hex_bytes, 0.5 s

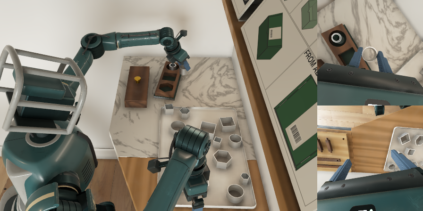R 75 739 501, 0 100 0, -27 0 96, 110. L 119 864 1294, 41 87 29, 60 -1 -80, 41. Base. Camera 986, 0 65 76, 100 0 0

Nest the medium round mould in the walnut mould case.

80080080080080080000091A39D8AE8EB80B67FB5B800800800
